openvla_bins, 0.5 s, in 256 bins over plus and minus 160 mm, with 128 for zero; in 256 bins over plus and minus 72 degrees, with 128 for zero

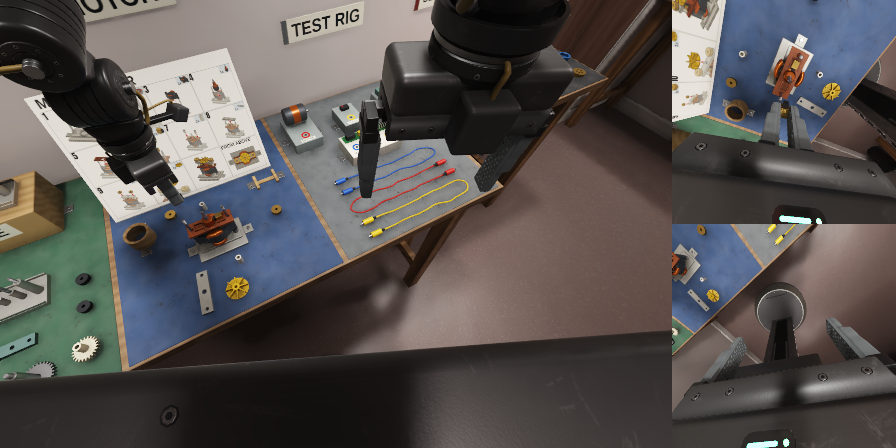R 90 -44 283, 0 53 85, 100 -6 4, 110. L -305 -54 535, 0 53 85, 64 66 -40, 11. Base. Camera 622, 0 -53 -85

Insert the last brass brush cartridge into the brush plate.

128 128 128 128 128 128 255 129 155 171 128 137 143 19 128 128 128
